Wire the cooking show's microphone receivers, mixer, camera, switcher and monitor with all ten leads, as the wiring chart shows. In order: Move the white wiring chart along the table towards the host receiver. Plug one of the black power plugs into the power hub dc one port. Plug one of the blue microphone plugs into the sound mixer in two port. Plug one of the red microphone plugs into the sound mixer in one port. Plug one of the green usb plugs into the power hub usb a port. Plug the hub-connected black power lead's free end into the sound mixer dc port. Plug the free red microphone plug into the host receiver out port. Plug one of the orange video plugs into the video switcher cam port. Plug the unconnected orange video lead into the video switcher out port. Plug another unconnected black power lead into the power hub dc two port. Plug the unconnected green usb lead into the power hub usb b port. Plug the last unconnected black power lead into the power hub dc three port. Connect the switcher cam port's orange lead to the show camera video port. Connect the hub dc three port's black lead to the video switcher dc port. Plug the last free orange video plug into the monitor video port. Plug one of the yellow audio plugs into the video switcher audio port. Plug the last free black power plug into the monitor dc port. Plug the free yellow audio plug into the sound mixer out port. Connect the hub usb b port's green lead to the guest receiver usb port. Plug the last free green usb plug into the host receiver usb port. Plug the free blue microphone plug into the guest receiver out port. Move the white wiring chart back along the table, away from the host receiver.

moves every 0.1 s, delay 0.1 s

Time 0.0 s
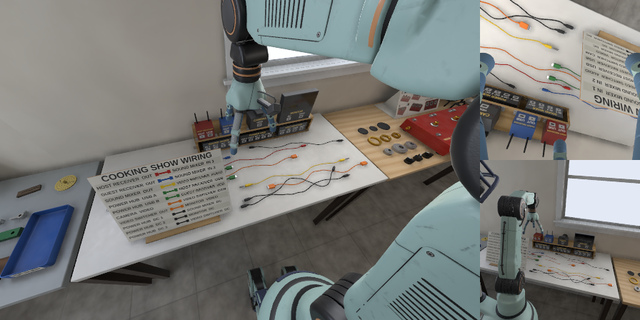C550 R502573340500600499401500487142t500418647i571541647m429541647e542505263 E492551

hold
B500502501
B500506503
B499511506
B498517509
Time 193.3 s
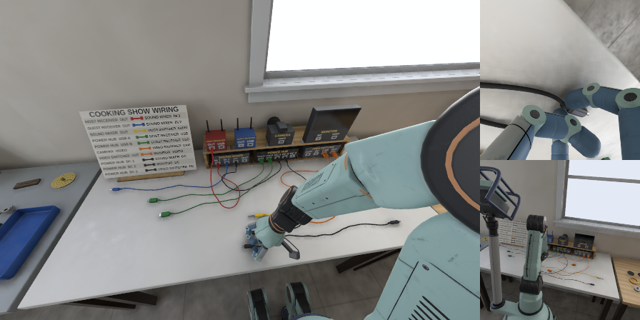C544 R511646295462592490411461476021t500528599i512507633m488507633e545509265 E492545

hold
Rt500500501
hold
Rt500500502i494496501m506497501
Rt500500502m509495496
Ri492495497m509495494
R500502501t500500498i489494491m510495492
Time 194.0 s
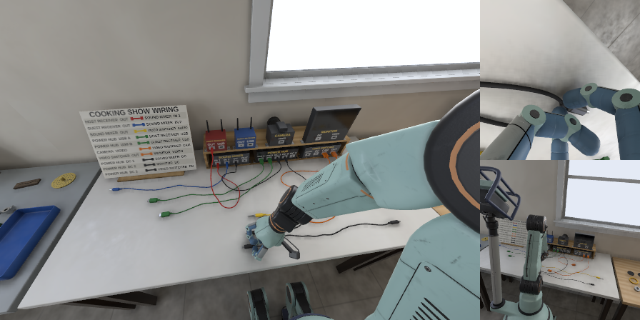C544 R511645295462592490411461476016t500528602i509505634m491504632e545509265 E492545

R500502501i491495492m507497495
Ri493497494m507500496
hold
Ri493498496
Rt500500501
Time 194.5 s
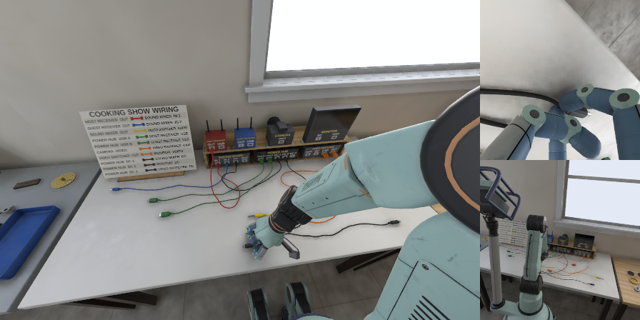C544 R511646295462592490411461476014t500528600i508503631m491502631e545509265 E492545

hold
Rt500500502
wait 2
R501488501500503499500
R504474503500507498500
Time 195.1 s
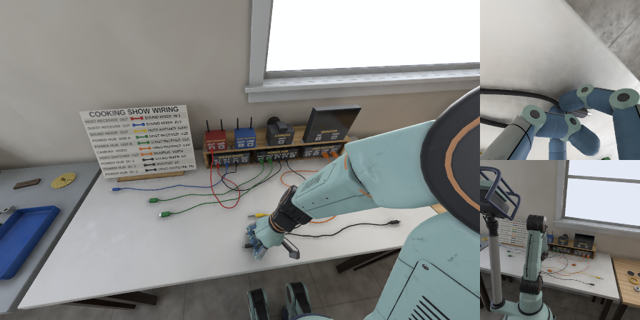C544 R511645295463592490411461476014t500528601i508503631m491502631e545508262 E492545

R512463506499511497500
R519458509498515496500
R526459511499516496500
R532462514499517496500
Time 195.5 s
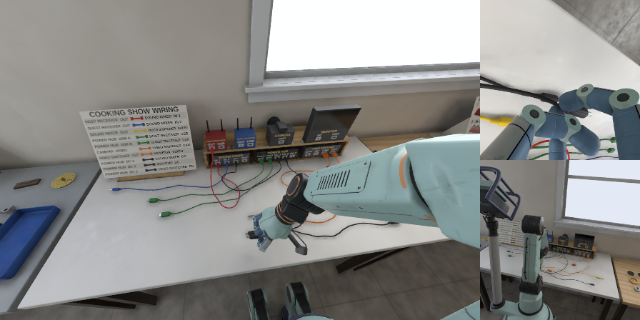C544 R517629299466594496406465494014t500528601i508503631m491502631e549504242 E492545

R535466516499518496500
R537471519499518496500
R539479522499518496500
R540486525499518496500
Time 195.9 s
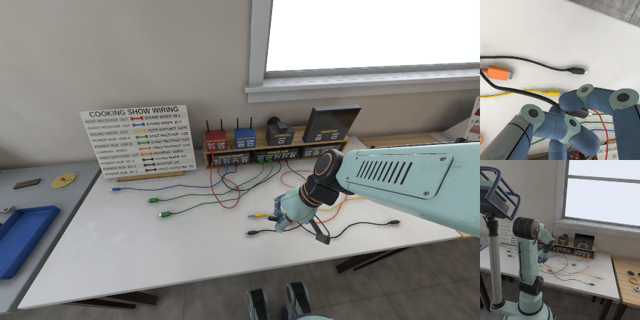C544 R533615306470595504407470520014t500528602i508503631m491502631e547504234 E492545

R541493528500518497500
R541498530500519497500
R541502531500518497500
R540504532501518498500
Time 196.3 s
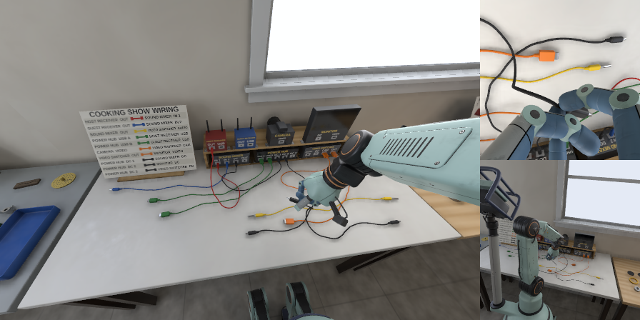C544 R551612319476597510415474545014t500528601i508503631m491502631e546504243 E492545

R535507536502518499500
R526510539502518499500
R514510545502518499500
R504508550503518499500
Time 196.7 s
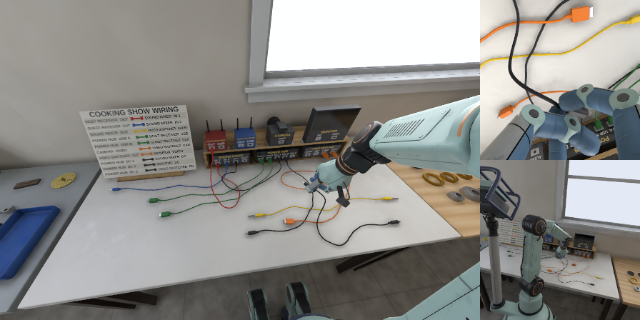C544 R565615335481597517429474566014t500528601i508503631m491502631e550507258 E492545

R499506553503518500500
R499505552503518500500
R499508551504518501500
R499513548504518502500
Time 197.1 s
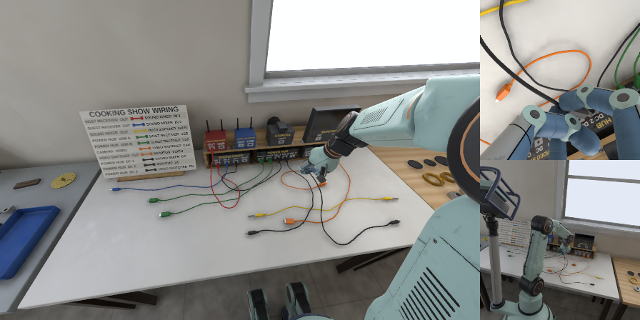C544 R565617357487596525449472582014t500528602i508503631m491502631e553512272 E492545

R499522541504519502500
R499531534504518502500
R500537529505517502500
R501538527505515502500
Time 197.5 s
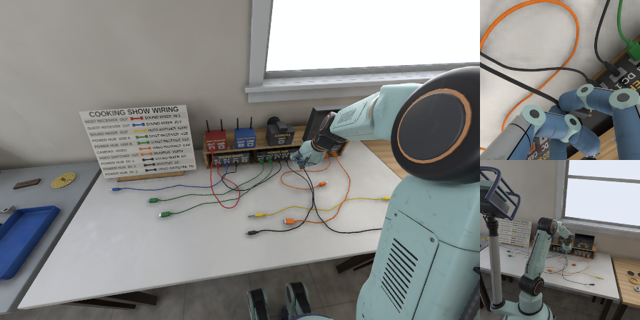C544 R566628374492594532474467591014t500528601i508503631m491502631e555520285 E492545

R503530524503511502500
R504518519502507501500
R502509511
hold
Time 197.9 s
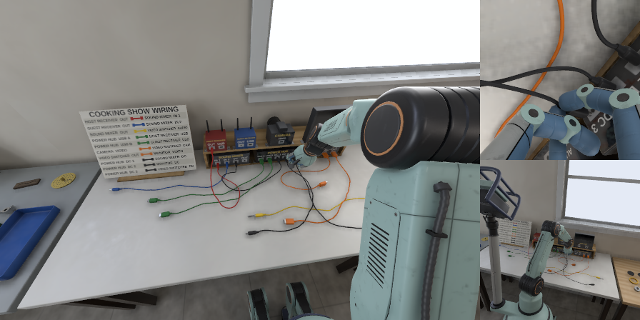C544 R567638384496593536488463592014t500528602i508503631m491502631e556526294 E492545

R500501500501500500500
hold
R500500500
hold
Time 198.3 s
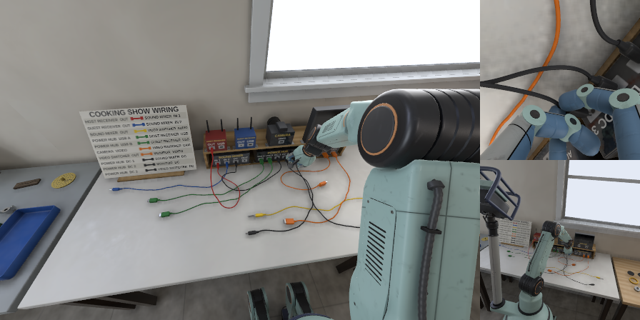C544 R567639384496593537488462592014t500528601i508503631m491502631e556526294 E492545

R499500500497497500500
R499500501495495500500
R501501504496496500500
R502502505
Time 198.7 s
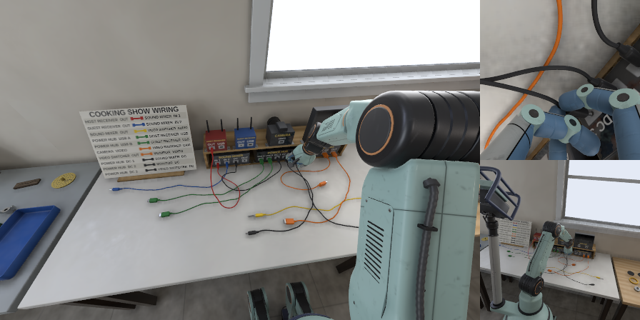C544 R567639385494594532484467593014t500528601i508503631m491502631e556528295 E492545

R502503505
R502503504
R500501504
R499499504
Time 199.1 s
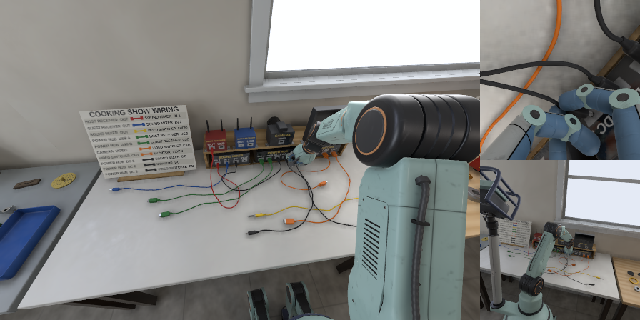C544 R567640386494595532483467593014t500528601i508502631m491501631e557529297 E492545

hold
hold
hold
R499500504501501500500
R499500507502502500500
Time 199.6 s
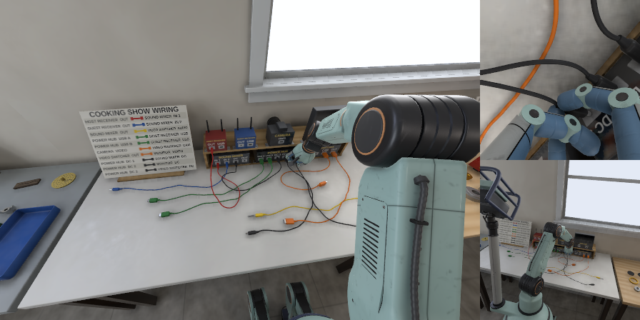C544 R567640387494594533484467593014t500528601i508501631m491500630e557530298 E492545

R499500508502502500500
R498500509503502500500
R498500510503502500500
R498499511503502500500
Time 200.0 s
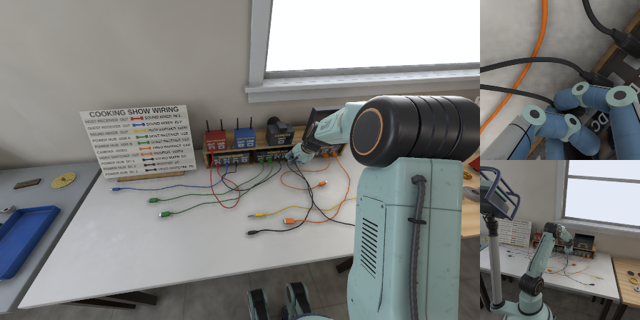C544 R567640390495593536487464592015t500528602i508496629m491496629e556530298 E492545

R498499512t500499497m506505499
R498500512502501500500t500499498i494505500
R498501509502501500500i494505499
hold
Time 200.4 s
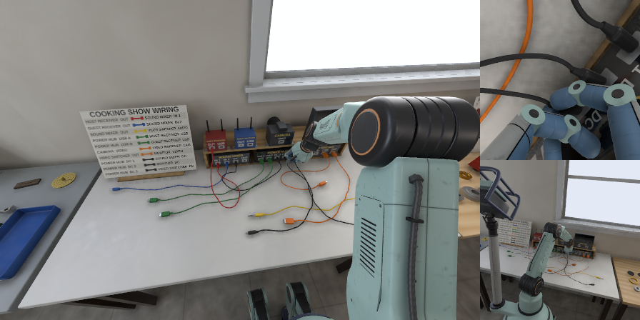C544 R567639392495592539488461591016t500527599i508493627m491494627e556530299 E492545

R500501503
R500501498t500501501m505506500
R501501495
R501501493
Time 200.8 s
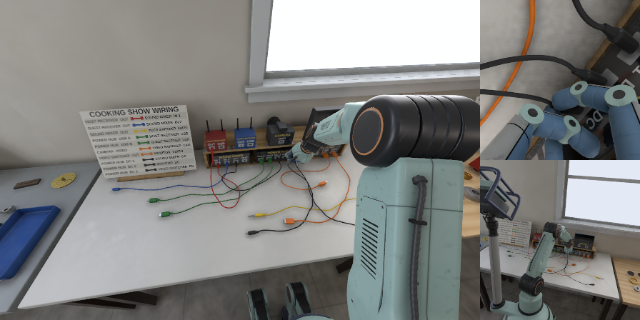C544 R567639390496592539488461591014t500528600i508498629m491498629e556529297 E492545

R501501495t500500501
Rt500500499i494499497m505499497
Rt500499498i494499496m506499496
Ri494500497m505500497
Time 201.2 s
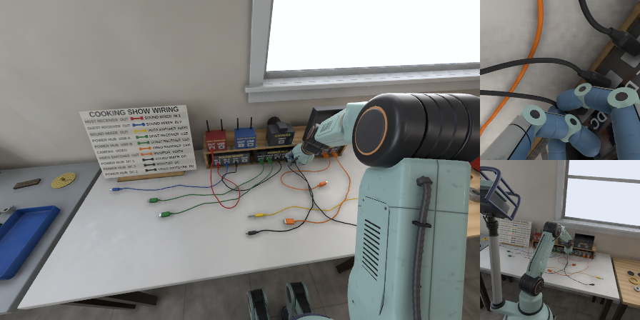C544 R567640389496592539488461591014t500528600i508501631m491501630e556529296 E492545

Rt500490513i502505502m499504502
R500500497t500463532i506507502m496507503
R500500496t500465529i506508502m495508503
R500499496t500474518i505507502m496507502
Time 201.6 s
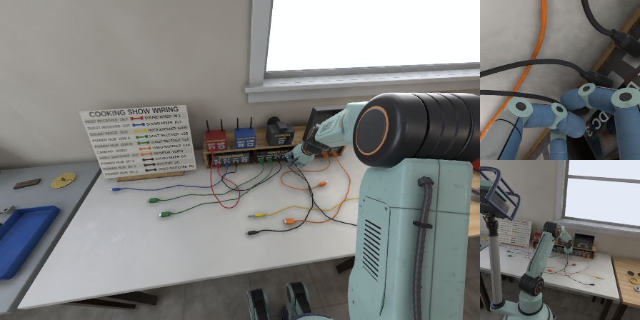C544 R567639388496592539488461591003t500501625i512506632m488506633e556528296 E492545

R500498496499501500500t500482508i503505501m499502500
R501491495499505501500t500486506i500501500m501499499
R501483492498509501500t500487505i499498499
R501482487497513501500t500495502i498497499
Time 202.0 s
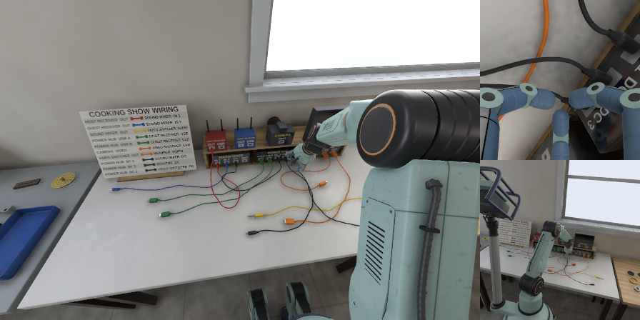C544 R567636385498593538495462592017t500482634i514510633m487508633e555525293 E492545

R501484484497516501500t500502500
R502488483497517500500t500505498
R505490483497517500500
R508492484497517500500
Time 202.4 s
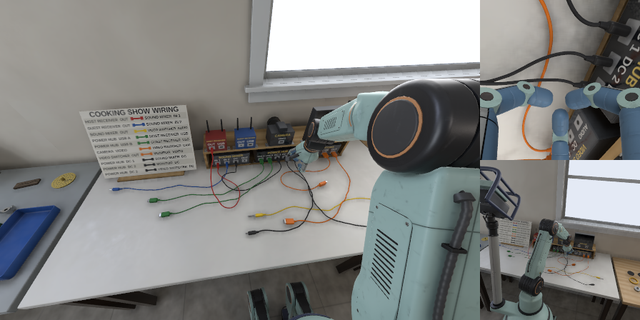C544 R569630378506594533519466592014t500484633i513508632m487508633e553520286 E492545

R511494486497517500500t500501500
R512497486498518500500
R513499485499518500500
R514499485499518499500
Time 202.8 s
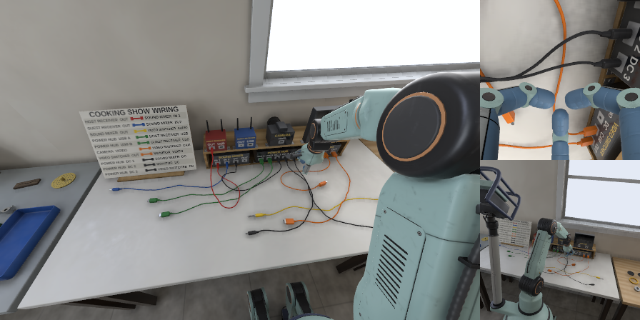C544 R574628371514595528543468585013t500485633i513508632m487508633e553518283 E492545

R514500484499517499500
R513500485500517499500
R513500485500518499500
R513501486500517499500
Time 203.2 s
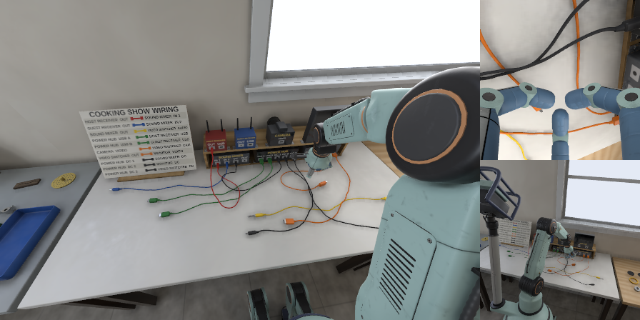C544 R580628364522595523563468570013t500485633i513508632m487508633e553517280 E492545

R513503486500517498500
R512506487501517498500
R510509489502517498500
R508516492502518497500
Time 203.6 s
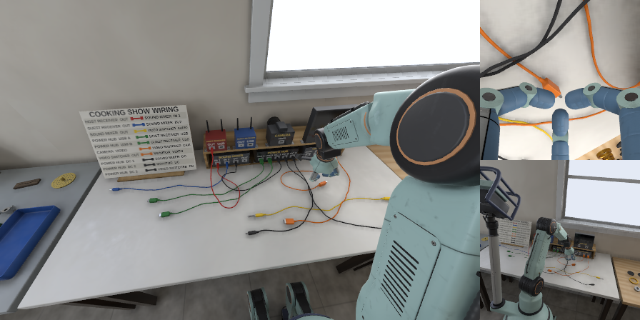C544 R586630358530594518579465551013t500485633i513508632m487508633e553516280 E492545

R505521495502517497500
R502522498502513498500
R501519499502510498500
R501512499
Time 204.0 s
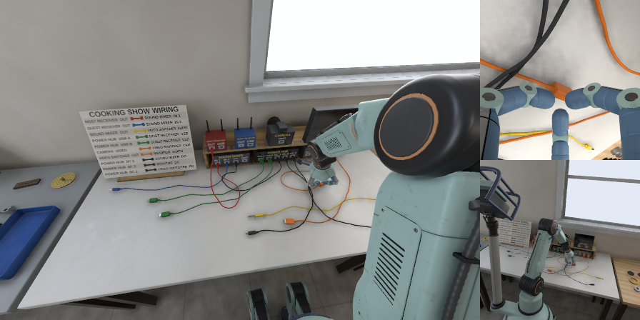C544 R587639356536592514586461533013t500485633i513508632m487508633e553520286 E492545

hold
hold
hold
Rt500506506
Rt500512499
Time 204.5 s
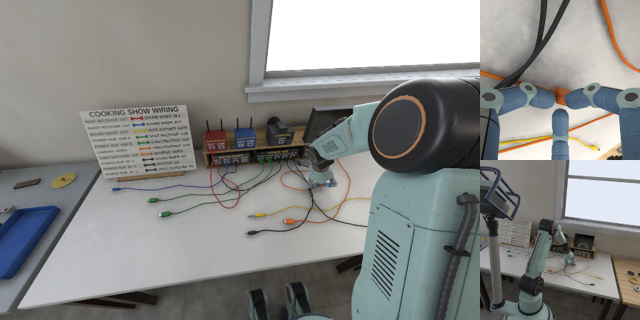C544 R587640356537592514586461532012t500486634i513508632m487508633e553521287 E492545

Rt500517490
Rt500517489
Rt500516488
Rt500515487
